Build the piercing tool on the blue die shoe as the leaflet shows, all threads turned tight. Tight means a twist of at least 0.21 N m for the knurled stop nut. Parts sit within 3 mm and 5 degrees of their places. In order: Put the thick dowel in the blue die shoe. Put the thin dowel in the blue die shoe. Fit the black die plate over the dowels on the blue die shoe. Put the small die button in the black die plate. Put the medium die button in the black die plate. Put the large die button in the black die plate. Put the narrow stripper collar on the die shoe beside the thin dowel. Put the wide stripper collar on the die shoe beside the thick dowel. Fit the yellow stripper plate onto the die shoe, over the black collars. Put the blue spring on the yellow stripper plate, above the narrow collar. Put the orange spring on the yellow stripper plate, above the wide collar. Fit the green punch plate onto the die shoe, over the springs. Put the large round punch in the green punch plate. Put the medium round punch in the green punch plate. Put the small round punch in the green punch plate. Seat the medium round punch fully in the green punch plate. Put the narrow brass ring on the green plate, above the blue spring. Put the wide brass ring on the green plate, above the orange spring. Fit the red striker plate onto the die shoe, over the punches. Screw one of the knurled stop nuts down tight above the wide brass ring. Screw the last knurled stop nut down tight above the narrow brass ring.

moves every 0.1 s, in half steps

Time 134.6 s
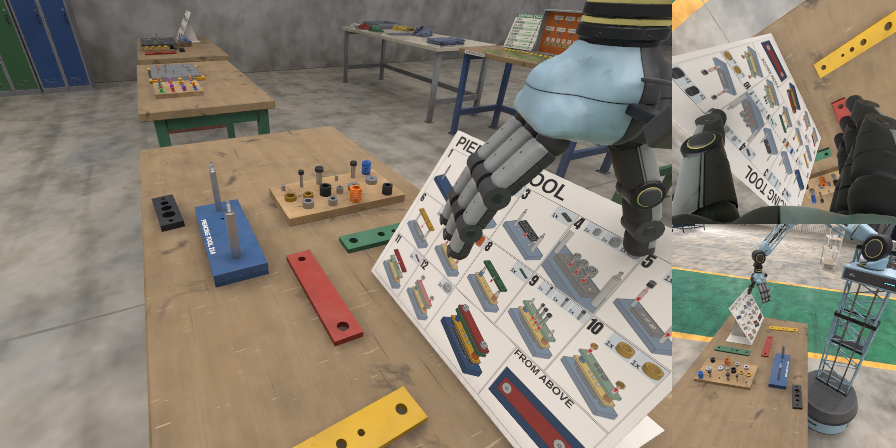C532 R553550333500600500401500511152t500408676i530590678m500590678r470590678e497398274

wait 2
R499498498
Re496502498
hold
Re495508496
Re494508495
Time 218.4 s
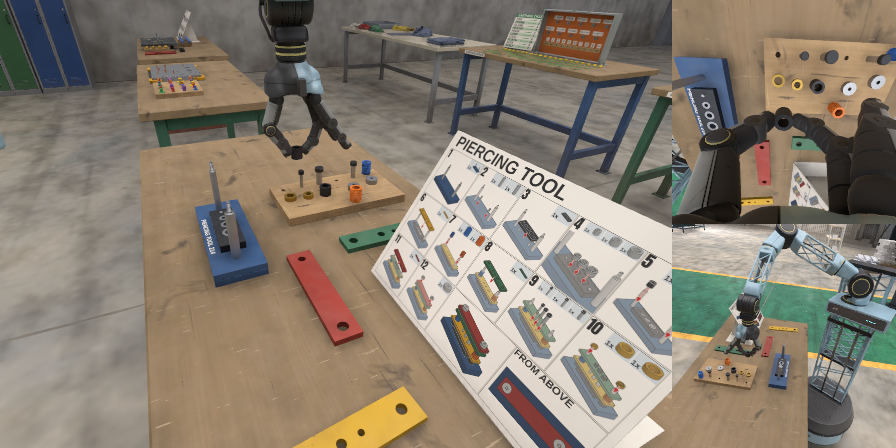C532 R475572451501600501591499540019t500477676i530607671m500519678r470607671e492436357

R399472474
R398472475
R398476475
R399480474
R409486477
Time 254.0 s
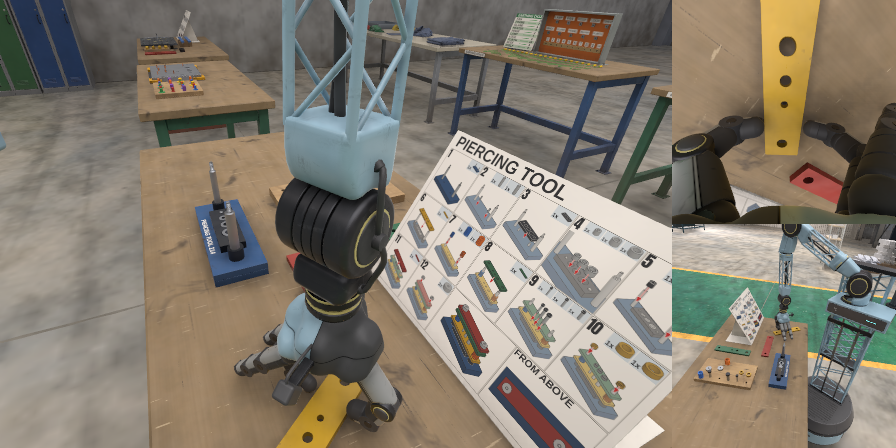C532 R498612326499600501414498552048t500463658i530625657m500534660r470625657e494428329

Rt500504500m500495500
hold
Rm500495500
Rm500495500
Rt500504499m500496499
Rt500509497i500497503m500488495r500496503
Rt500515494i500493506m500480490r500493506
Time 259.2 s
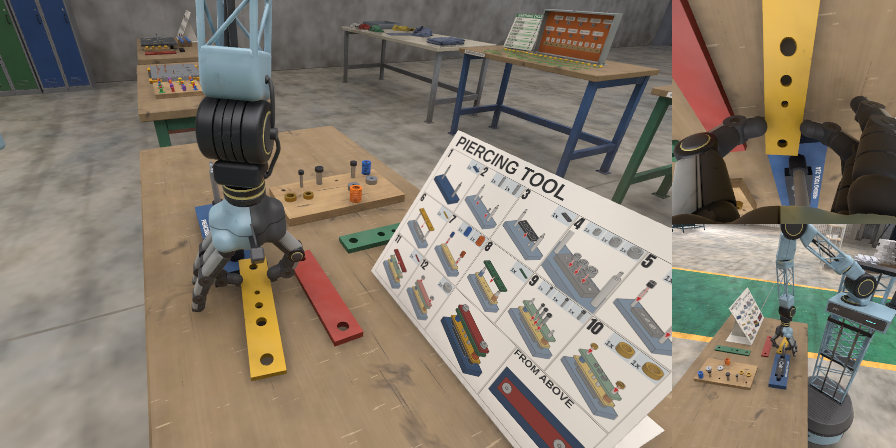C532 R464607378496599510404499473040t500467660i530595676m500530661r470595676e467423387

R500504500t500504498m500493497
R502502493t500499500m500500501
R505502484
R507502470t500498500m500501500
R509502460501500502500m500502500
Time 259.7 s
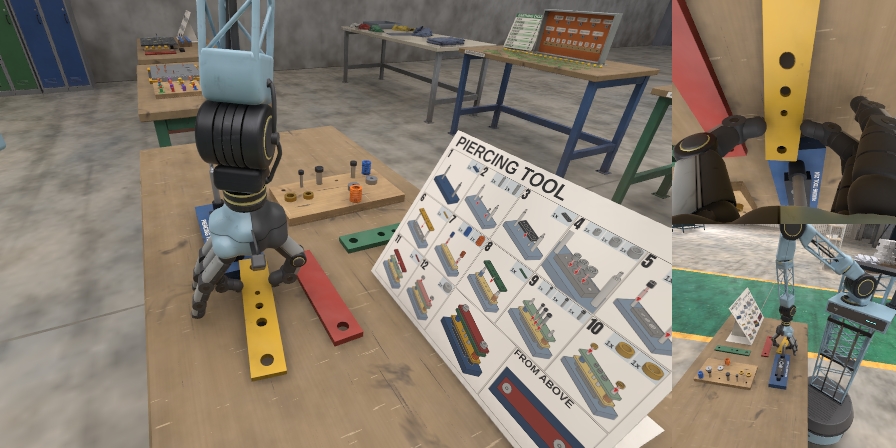C532 R465607374496599510404499473042t500466659i530595676m500531661r470595676e468424386

R512502453t500496500m500504500e532506463
R513504452t500494503i500510495m500506503r500510495
R509514463503500500500t500493505i500516491m500507505r500519489
R506524478t500495504i500522487r500520488
R503524490t500498502i500519488r500518487
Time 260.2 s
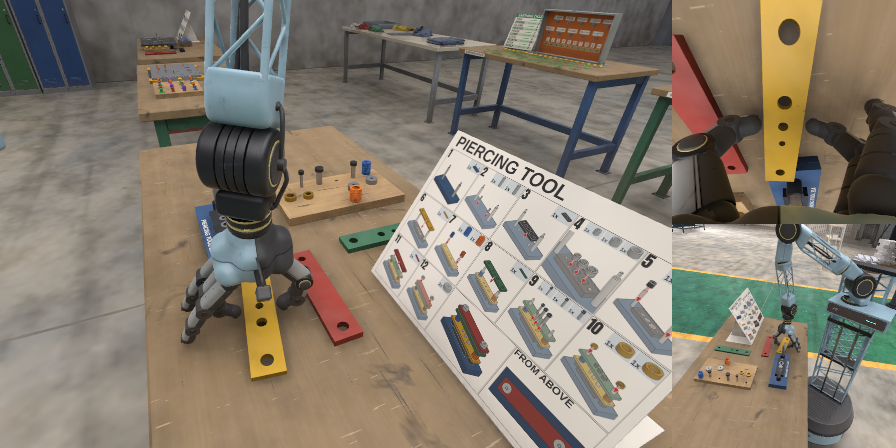C532 R468611364495599512404498473057t500459663i530613666m500539666r470613666e475428380

R502518499t500500501i500514490m500500501r500511492
R498510501i500508494r500508494
Ri500503497r500505496
Ri500503497
hold
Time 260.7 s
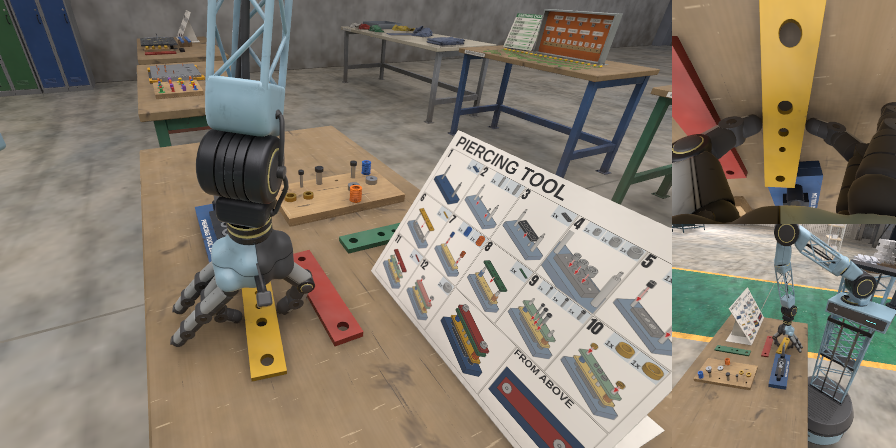C532 R468612364495599512404499473055t500460663i530624658m500539666r470624658e476431383

Rt500501497m500498497r500501499
Rt500504495m500495494
R500502500
Rt500504496m500496496
Rt500500501m500501500
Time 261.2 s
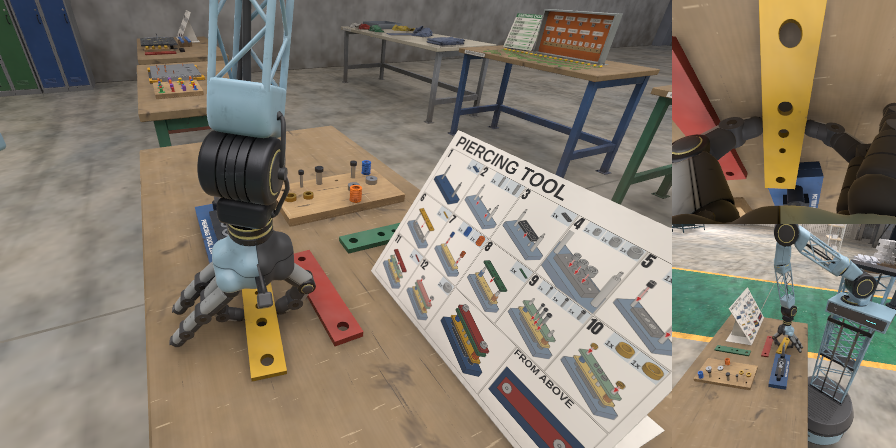C532 R468613364495599511404498473047t500463658i530625657m500534661r470624657e476431382

Rt500502503i500497503m500493498r500498502
Rt500507502i500493506m500485495r500494505
Rt500513499m500478492r500493506
Ri500492506m500480492r500492506
Rt500513493i500492506m500478490r500492506
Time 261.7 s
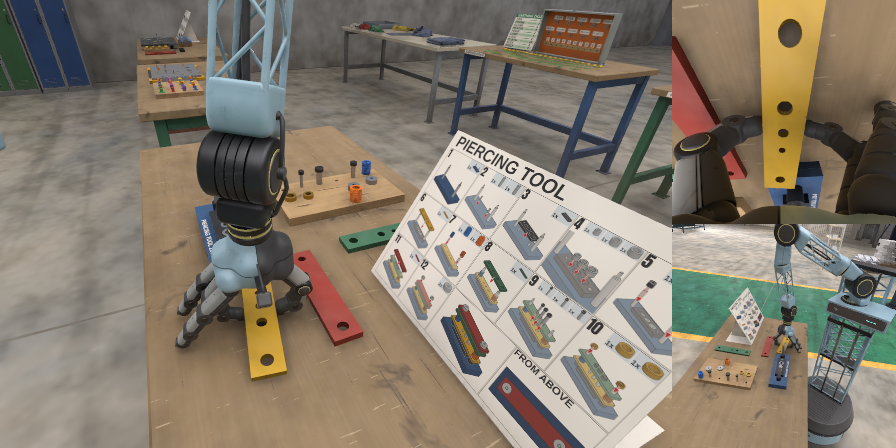C532 R468613364495599512404499473044t500465661i530617664m500532660r470617663e476431382

Rt500513491i500492506r500492506
Ri500492505r500492505
Ri500492505r500492505
Ri500492505r500492505
Rt500513494i500492505m500479491r500492505
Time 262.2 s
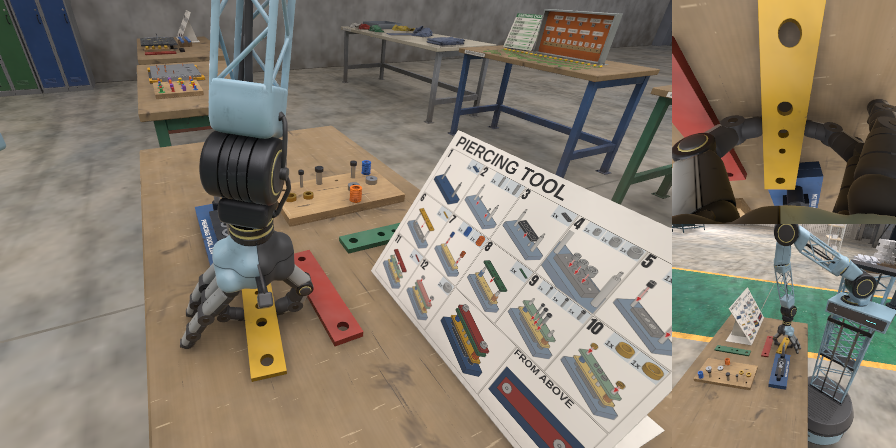C532 R468613364494599511404497473044t500465659i530612667m500532660r470605671e477431381

R500496500i500492505r500492505
Ri500492505r500492504
hold
Ri500492505
R503496500i500492505r500496502
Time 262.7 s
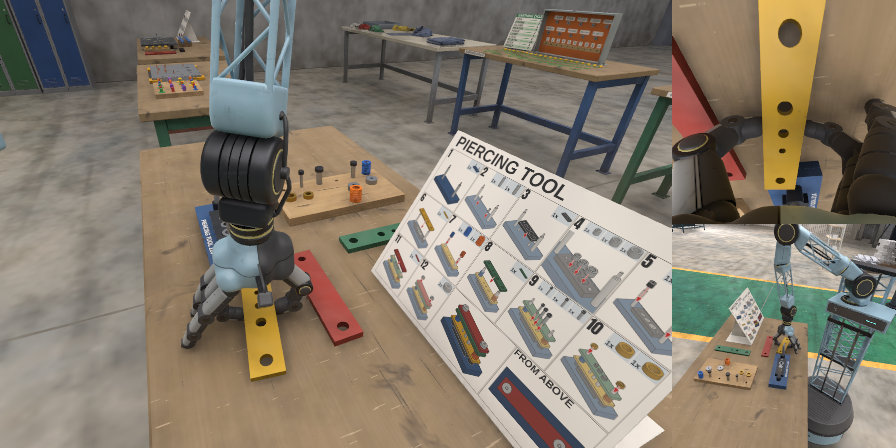C532 R468613364494599511404497473044t500465659i530609669m500532660r470598675e477431381

hold
hold
R500496500i500492505
R500488500
R500480500
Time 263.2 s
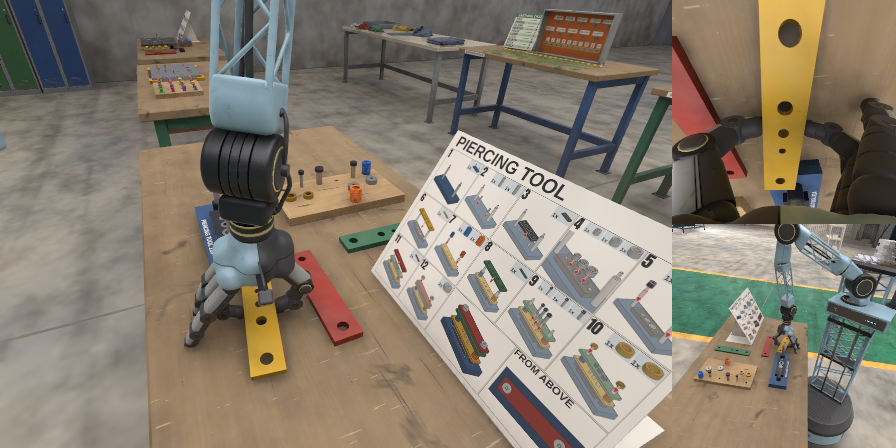C532 R468611364494599511404497473044t500465659i530604672m500532660r470595676e477430380

R500468500
R500454500
R500436500i500498501
R499426498497498500500e473420442
R498422501e470418432
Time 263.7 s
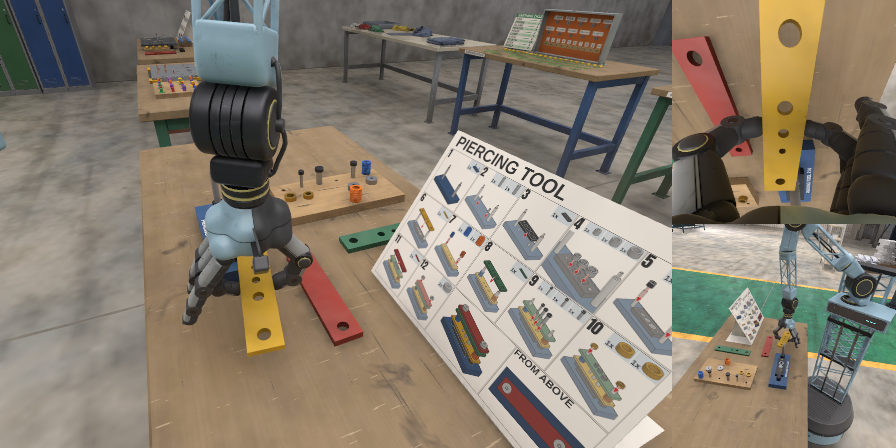C532 R468597364495599510404498472044t500465659i530600674m500532660r470595676e471416373

R497420502497496500500e467420427
R495422504i500498501e472424411
R495434506497498500500e483438402
R495446509497498500500e493456402
R495452514e499466400
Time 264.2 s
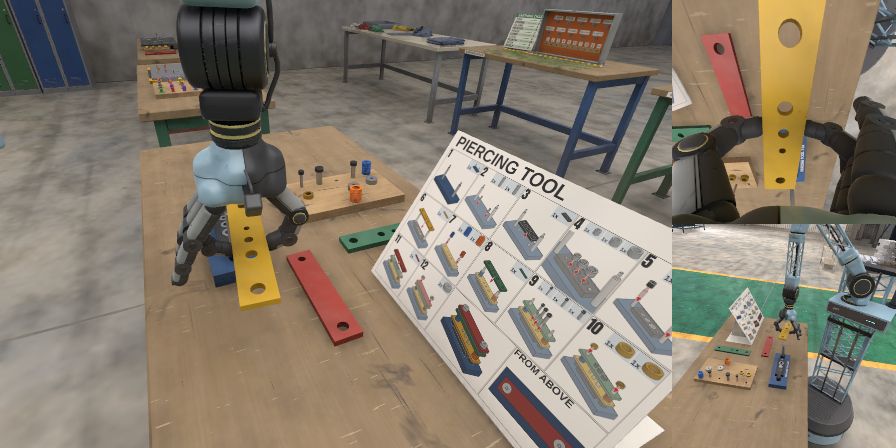C532 R467580366496600508405499470044t500465659i530598675m500532660r470595676e464397352

R494452512500498500500e500474402
R487448520498496501500e490474412
R477436543497494500500e471468436
R464432568497494500500e460468471
R456446584496494498500e465480507
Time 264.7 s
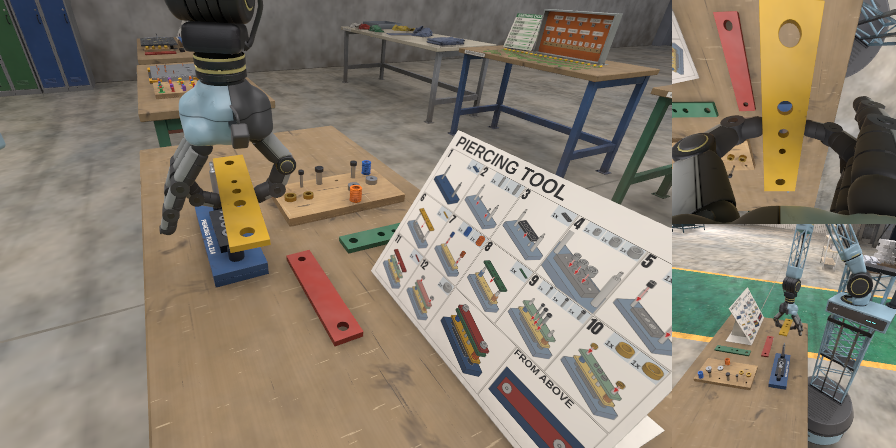C532 R461564378497600505406499466044t500465659i530598675m500532660r470595676e458387336

R455466593496494498500e474494538
R456482597497494500500
R453492599497494500500
R451500596497494500500
R454506594499496498500
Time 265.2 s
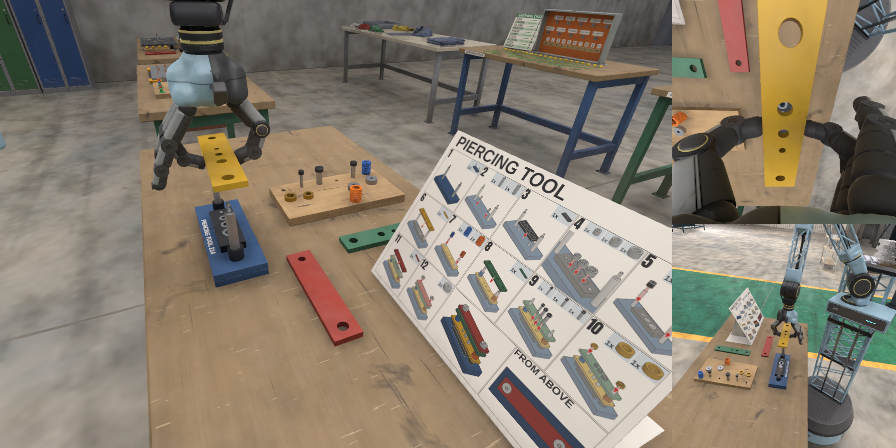C532 R448563404498600500408499461044t500465659i530598675m500532660r470595676e453388352

R459514585499496498500
R467522571499496498500
R477534548
R488540527
R495538509
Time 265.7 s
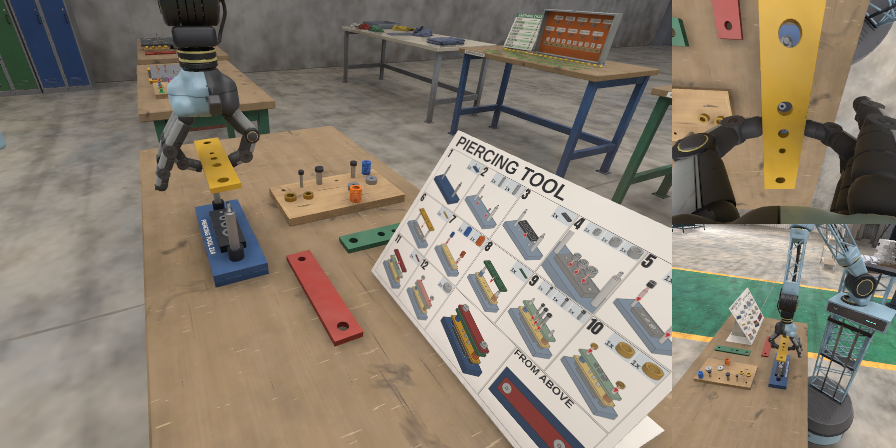C532 R442572418499600499409499459044t500465659i530598675m500532661r470595676e452396372

R500530500
R500520497
R499510498
hold
hold
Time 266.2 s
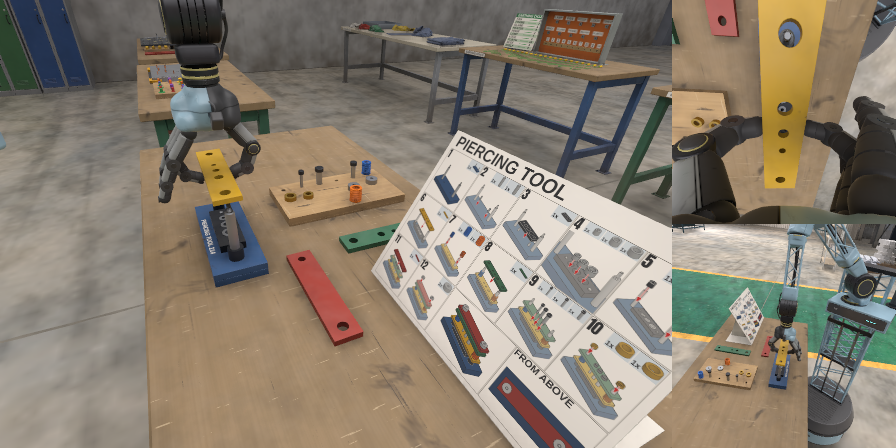C532 R442577418499600500409499459044t500465659i530598675m500532661r470595676e451400378

hold
hold
hold
hold
hold
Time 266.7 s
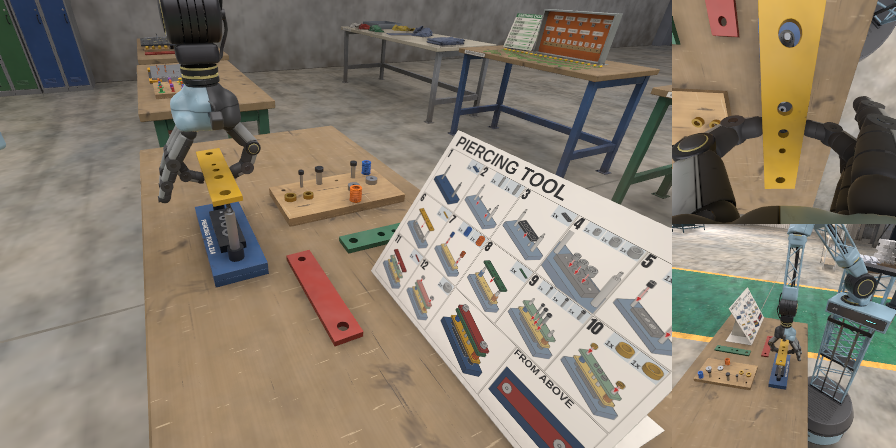C532 R442577418499600500409499459044t500465659i530598675m500532661r470595676e451400378

R499496498
hold
hold
hold
R502496499497498502500
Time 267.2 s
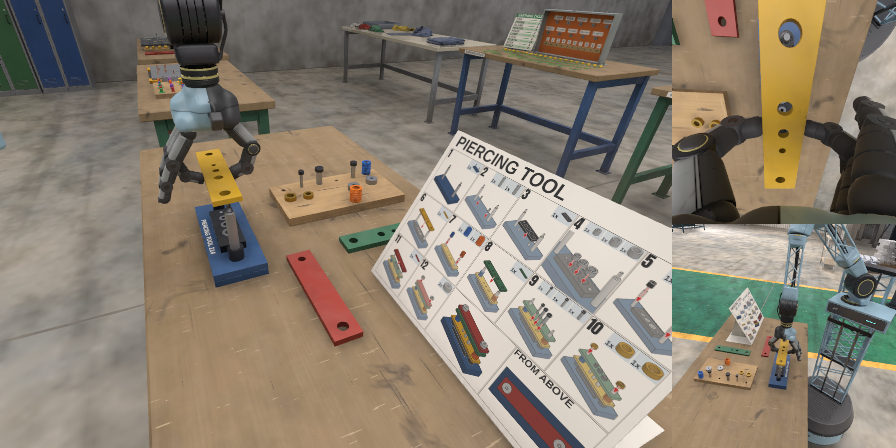C532 R442577418499600499409499459044t500465659i530598675m500532661r470595676e451400378

R502498499496498505500
R504502499
R502504499
R497504500
R498504501
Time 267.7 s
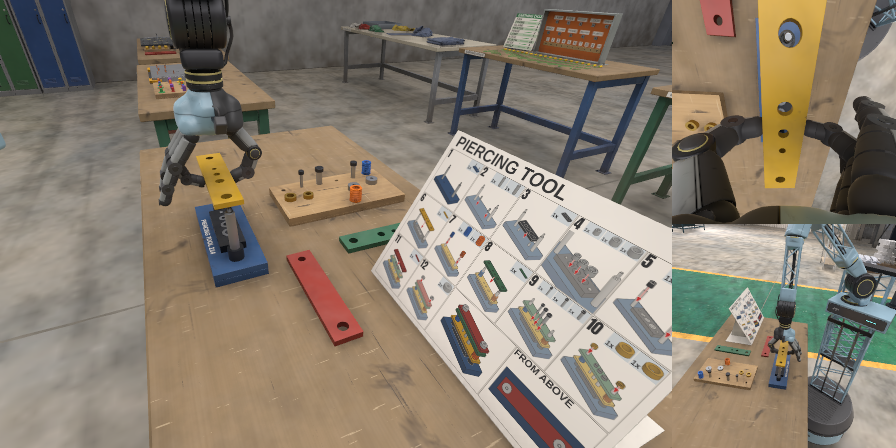C532 R442579418497600498409496458044t500465659i530598675m500532661r470595676e455403377

R502504499
R500504500
R497506500
R498506501
R500506500
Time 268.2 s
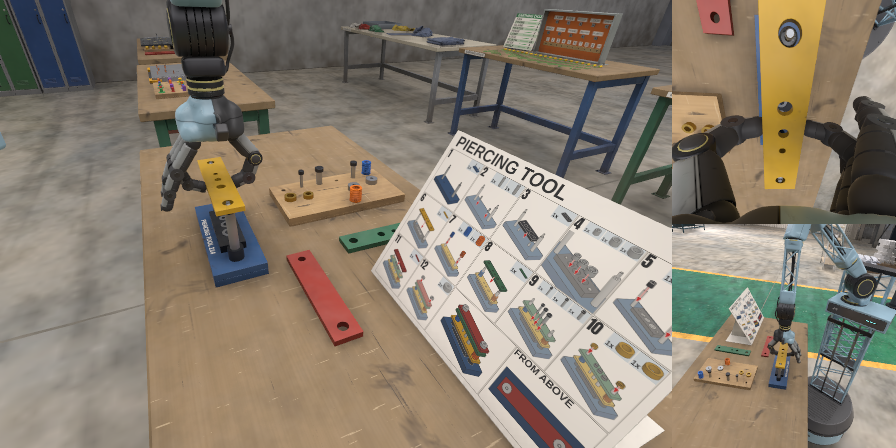C532 R442582418497600498409496458044t500465659i530598675m500532661r470595676e455405380

R500506497
R500506497
R500508500
R500512500
R499520498
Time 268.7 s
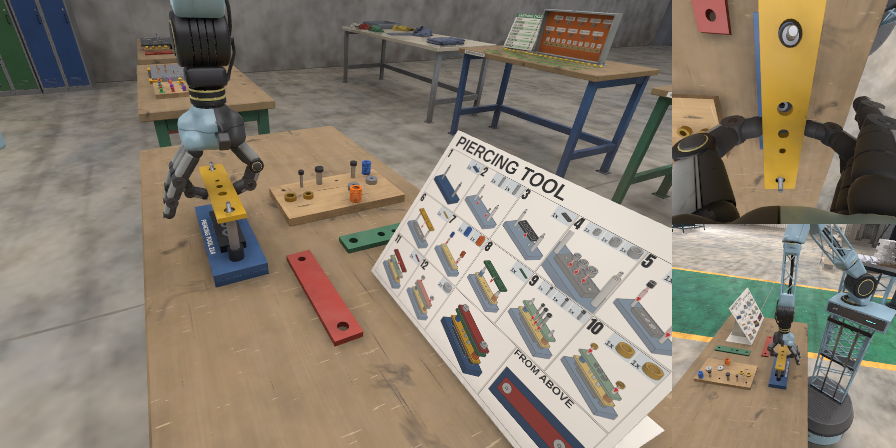C532 R442587418497600498409496458044t500465659i530598675m500532660r470595676e455407383

R499530498
R500538500
R502542499
R500544500
R499538498
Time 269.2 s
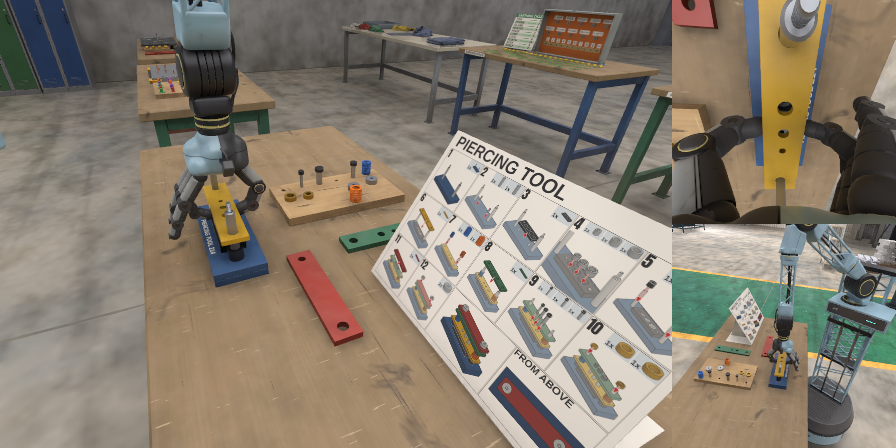C532 R442599418496600498409496458044t500465659i530598675m500532661r470595676e453416395

R500530500502500499500
R502520499
R502510499
hold
R499498498
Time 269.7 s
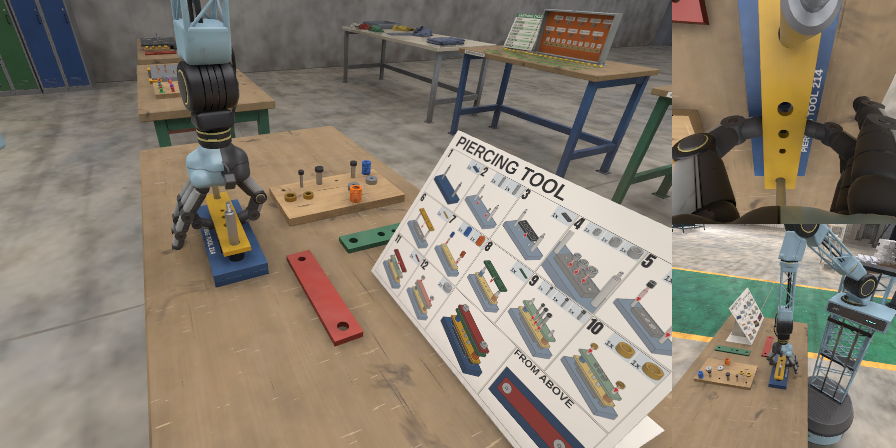C532 R442604418497600499409496458044t500465658i530598675m500532660r470595676e449420402

hold
hold
R500496500
hold
hold
hold
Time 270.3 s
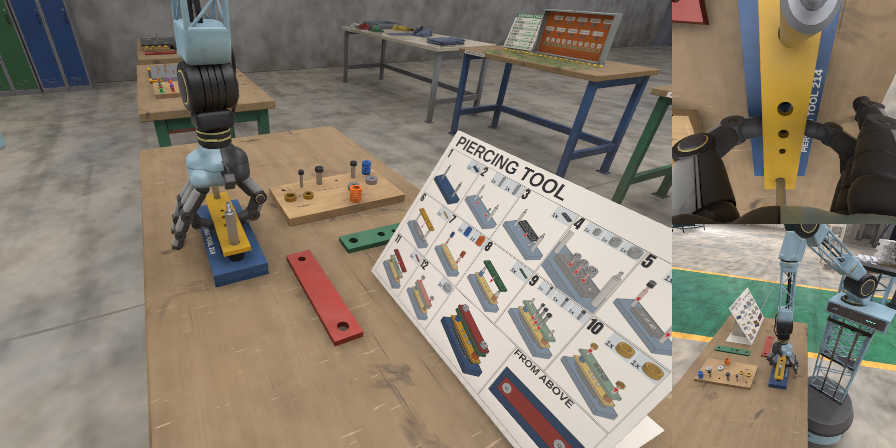C532 R442604418497600499409496458044t500465658i530598675m500532660r470595676e448420402

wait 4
Rt500512496i500499500
R500500500500496500500t500506498m500489496
R499502498500494500500t500500501i500501500m500499500
R499500498500498500500t500499501i500501500m500500501
R500500500500504500500m500501500
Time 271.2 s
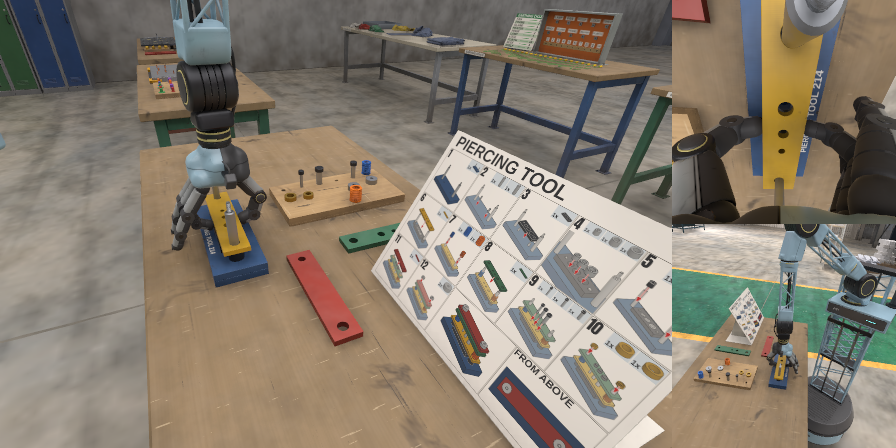C532 R442604418497600498410496457047t500463659i530599675m500533661r470595676e448420402

R500498500t500500501
R500496500t500499503m500501499
R499492498t500495508m500504502
R500488500t500495507m500504503
R503478500t500499504m500503503
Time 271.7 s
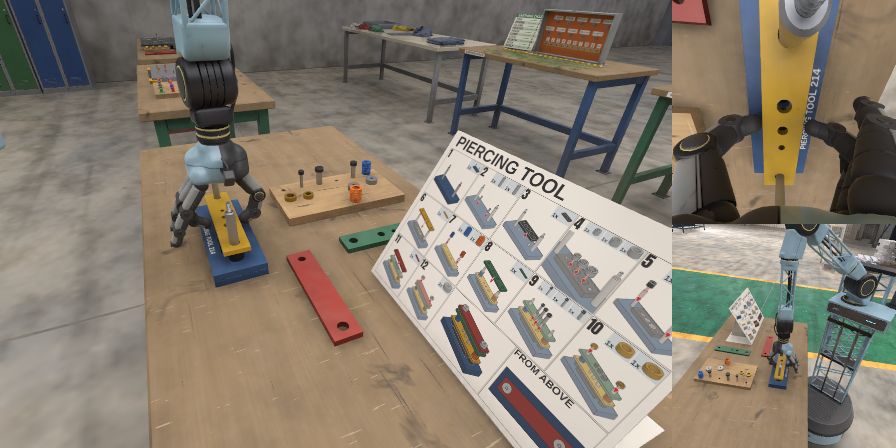C532 R442601418497600499409496458056t500458666i530598675m500537663r470595676e449419400

R507470502t500500501i500511494m500502504r500512493
R519462508500502500500t500501498i500514491r500517491
R535462513500504500500t500500497i500513491r500521487
R558468523500506500500i500514489r500516489
R574476531500508500500t500500498i500515488r500513490
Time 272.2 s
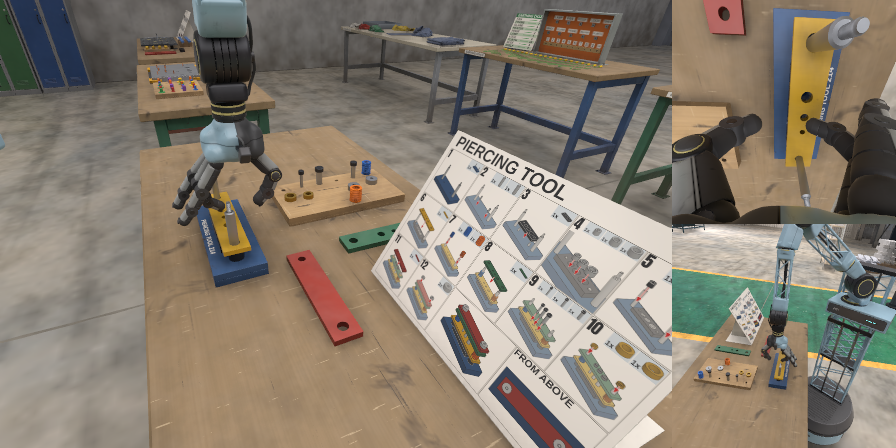C532 R452592422497600499408497461056t500459665i530612667m500539666r470617663e460414386

R585486538501510502500r500509493
R591492543500510500500i500508493r500506495
R589494550502512499500i500508493
R584496556502512499500i500505496
R579496563502512499500i500505496r500502498
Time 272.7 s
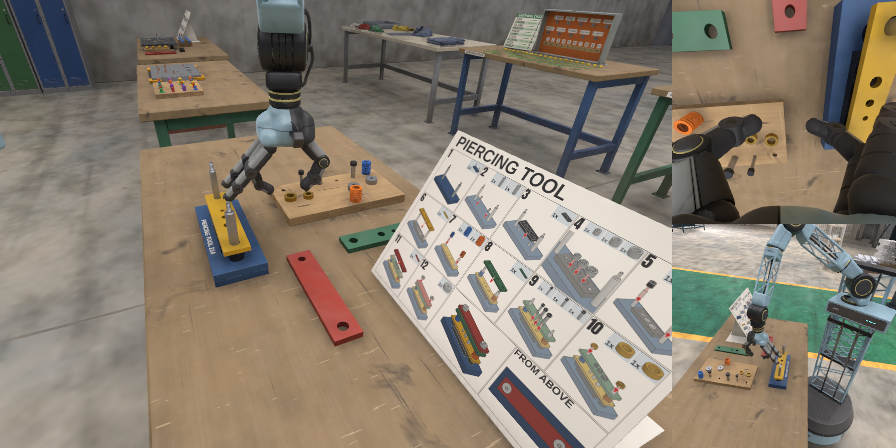C532 R476590436497600499404497471056t500459664i530623658m500539666r470622659e475422374

R575496568500514497500
R571496572500514497500
R565496578502512496500i500501499
R564494580502512496500i500502498
R562496581500514497500
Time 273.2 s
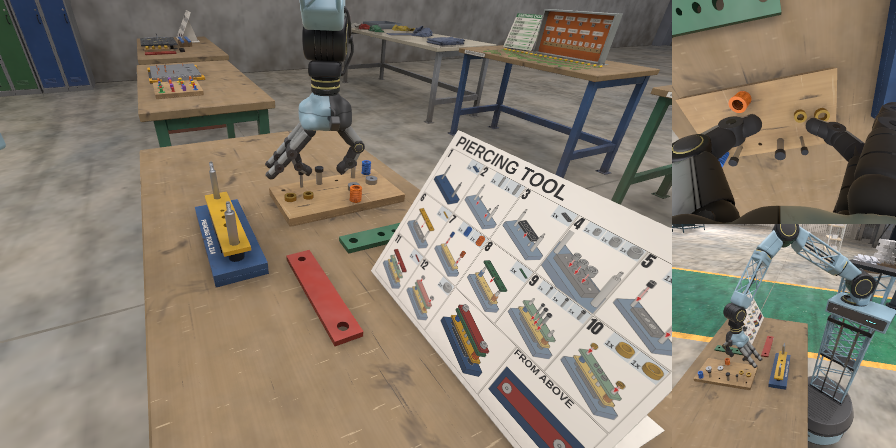C532 R495588456498600499401498483056t500459664i530623659m500539666r470622659e480434378

R559496583500514497500
R558496584502512496500
R556494586502512496500e501558537
R555496584500512497500e498566540
R555500584500510497500
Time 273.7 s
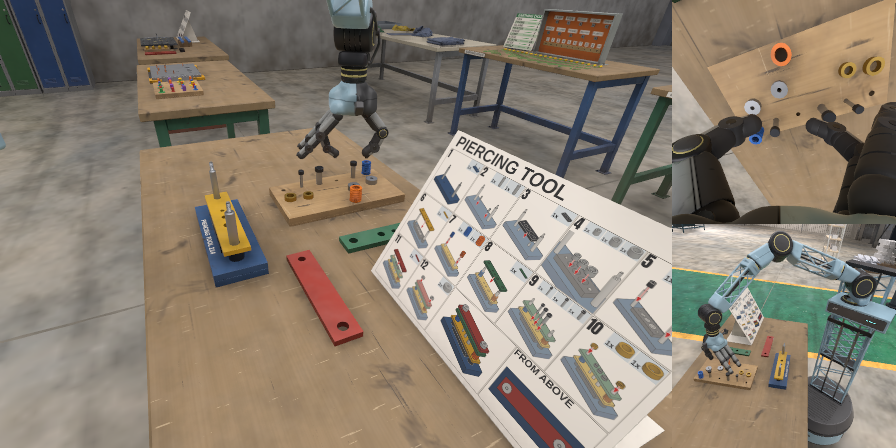C532 R511587479499600499400499495056t500459664i530623659m500539666r470622659e481450389

R552504581502508496500
R545510571503506498500
R538520559503506498500
R526530540
R514534525500502497500
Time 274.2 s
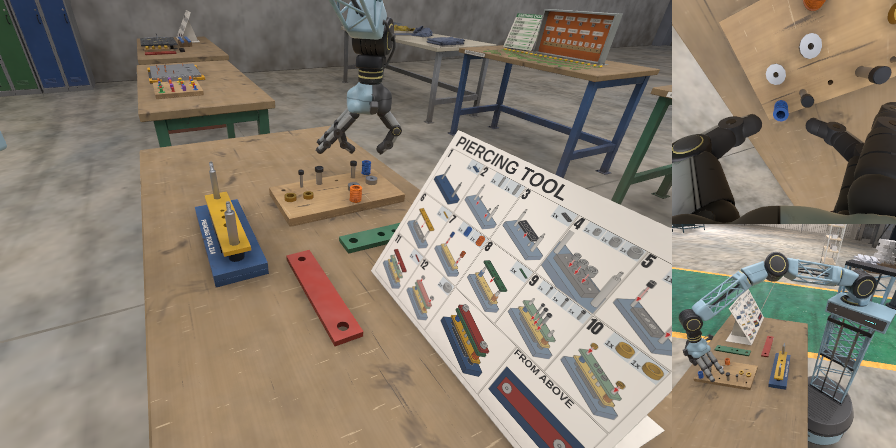C532 R521593495499600499400499500056t500459664i530623659m500539666r470622659e477471401

R507526509
R501518502
R499510498
hold
hold
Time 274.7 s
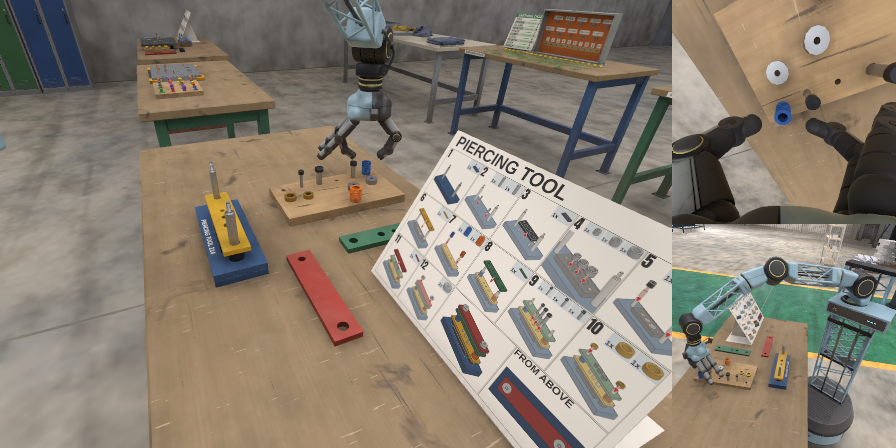C532 R521596496500600500400500501056t500459664i530623659m500539666r470622659e476476402

hold
hold
R501506502t500504495i500502498m500496495r500502498
R501516502t500507494m500493494
R500524500502500499500t500510494m500490494
R500526500t500500501i500502498m500499500
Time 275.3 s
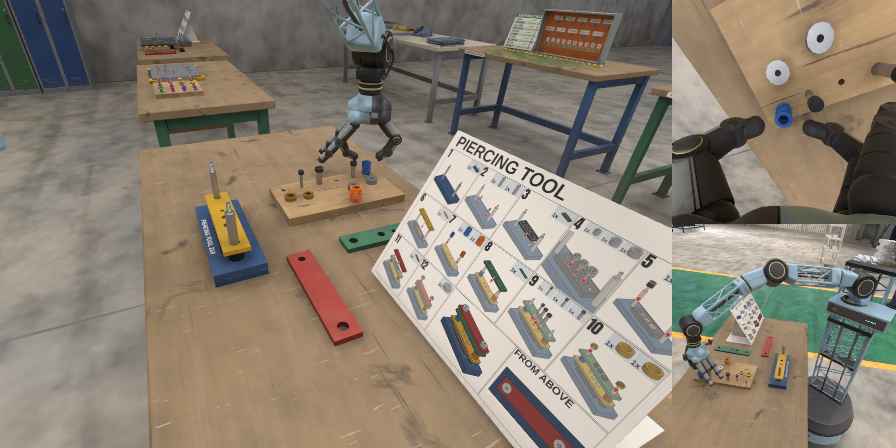C532 R521599496501600500400501501044t500465659i530622660m500532661r470622660e476478403

R499524498t500503500i500499500m500492496r500499500
R500520500t500496500i500503497m500497499r500503497
R500514500502500499500t500501499m500497499
R500508500t500501499
hold
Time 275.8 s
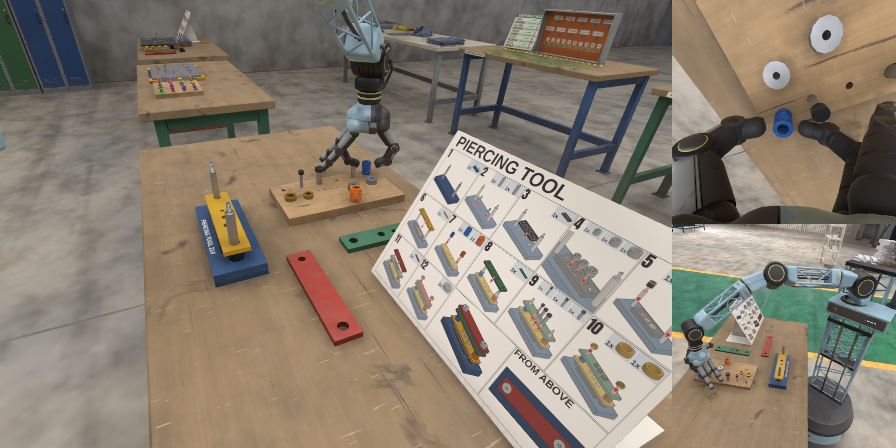C532 R521604496501600501400501501039t500466658i530620661m500528660r470620661e476481403

Rt500504500
Rt500505499i500503498m500494498r500503497
Rt500502500i500504496m500500501r500504496
Rt500501500m500499500
Rt500504500m500498501
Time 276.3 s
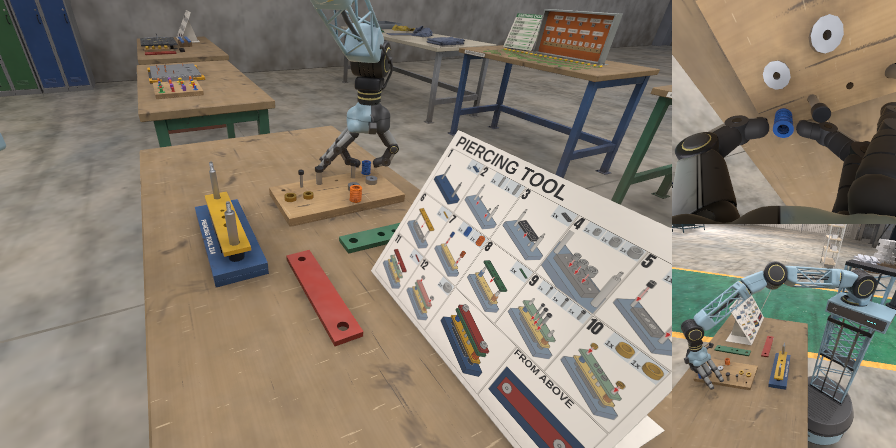C532 R521604496501600501400501501034t500469658i530623658m500526660r470620661e476481403

Ri500501499m500495500
Rt500505500
Rt500504500m500495500
Rt500504500m500495500
Rm500495500
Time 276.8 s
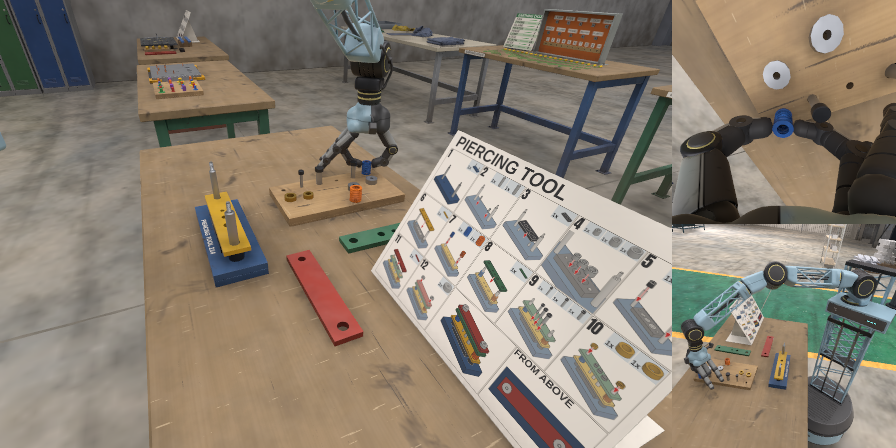C532 R521604496501600501400501501023t500474658i530625657m500521660r470620661e476481403

Rt500499499m500499499
Rt500501499i500497503m500497498r500503497
Rt500503498i500493506m500494496r500499501
R500498500t500504498i500493506m500493497r500495504
R500488500t500505498i500492506m500492497r500493505
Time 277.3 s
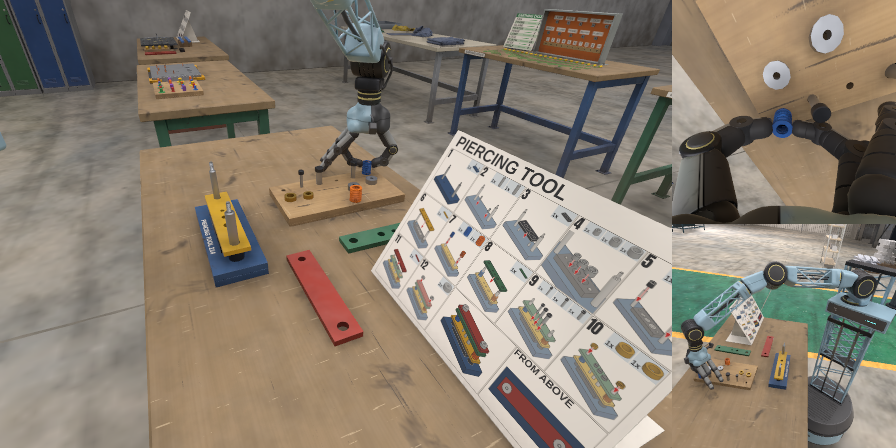C532 R521604496501600501400501501021t500475658i530619661m500519659r470618663e476481403

R499476498i500492506r500493505
R496460495500498500500t500505498i500492506r500493505
R490448493i500492505r500492505
R477438487500496500500i500492505
R463434478498494501500i500492505
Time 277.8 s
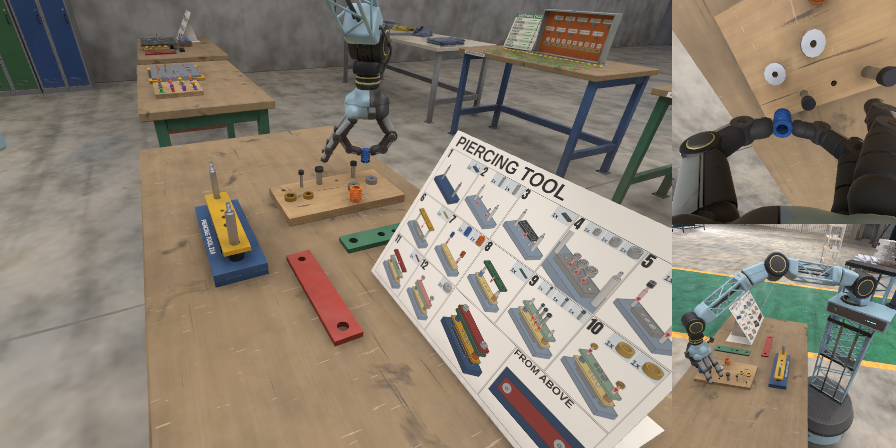C532 R519593494502600501400502499020t500475657i530608669m500518660r470606671e477469400

R445438464500492503500i500492505r500496502e509408463
R430446455500490503500i500492505r500495502e505404458
R421456450498488501500e495406464
R415466449498488501500r500495502e488414469
R413474446498488501500i500499500r500495502e487424470
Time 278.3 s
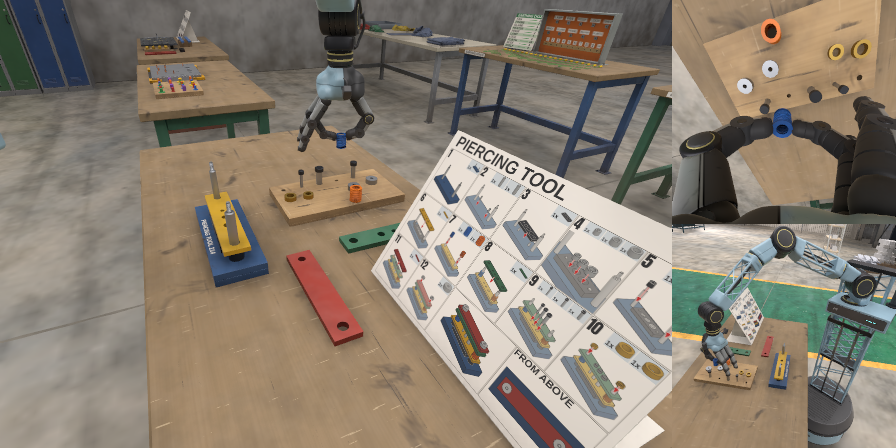C532 R500579482502600501401502489020t500475657i530598675m500518660r470599674e476442391

R413476446498488504500
R413478446498486504500
R413478446498486501500i500498501r500498501
R412478444498488501500
R412478444497488502500
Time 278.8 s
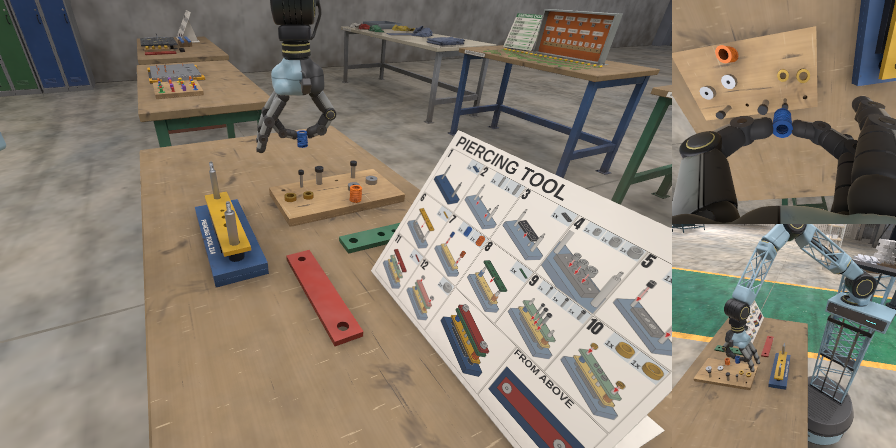C532 R476573467502600501403502477020t500475657i530597676m500518660r470595676e469423384

R413478446497486502500
R414478448498486501500
R413478446498488501500
R413480446498488501500
R414482448497490502500
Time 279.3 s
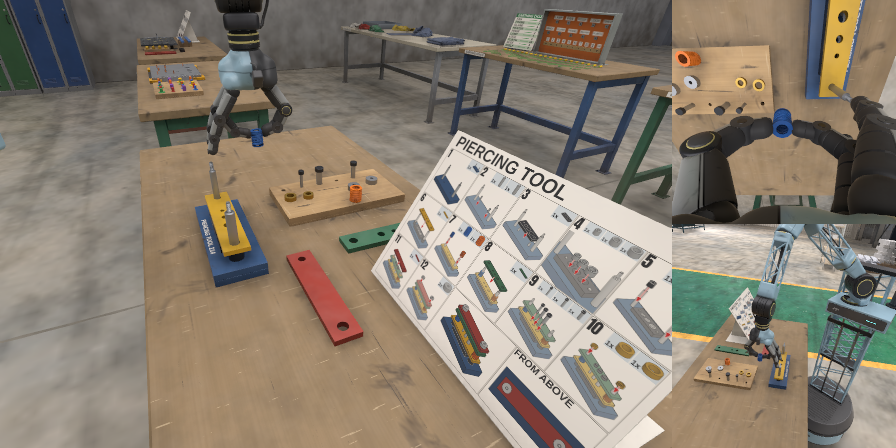C532 R453568452502600501406502465020t500475657i530596676m500518660r470594676e458408380

R417486448497490502500
R425494452500492503500
R435504459500494503500e477482503
R454516473498496501500e486496511
R469526483
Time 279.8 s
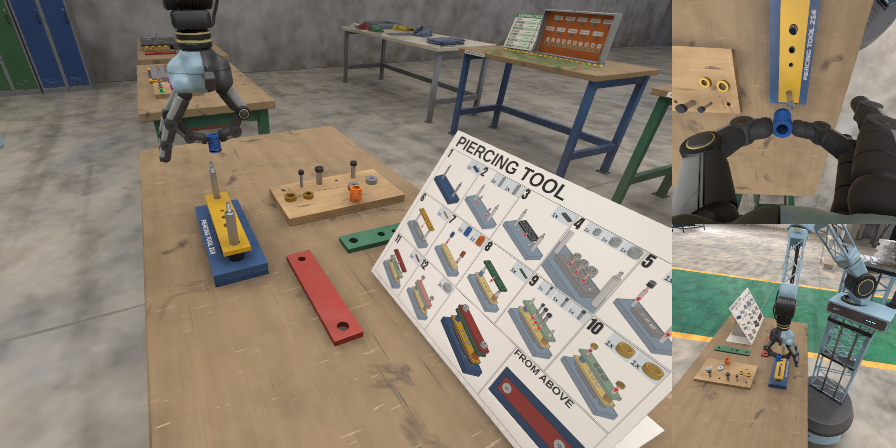C532 R434568440501600500409501459020t500475657i530596676m500518660r470594676e449400381

R485524491
R495516496
R499508498
hold
hold
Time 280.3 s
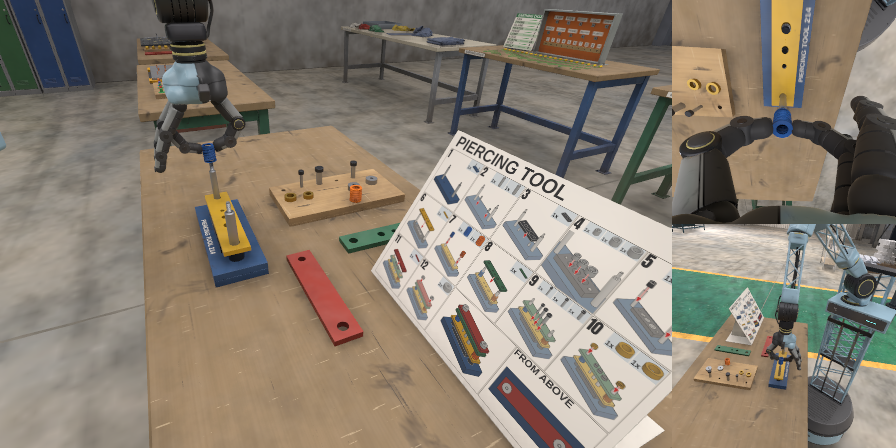C532 R432572439500600500409500459020t500475657i530596676m500518660r470594676e449402384

R502500499
hold
hold
hold
R500500500501500502500
R500504503
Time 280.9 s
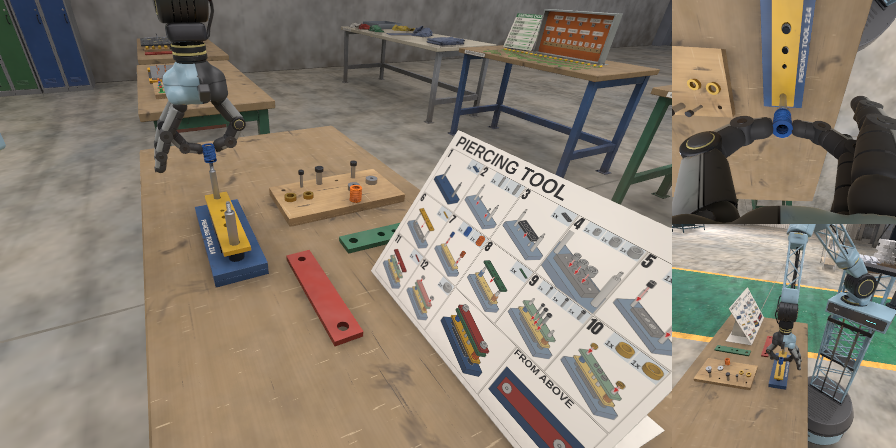C532 R432572439500600500409500459020t500475657i530596676m500518660r470594676e449402383

R501506502500500503500
R498508501
R499514498
R499518498
R500518500
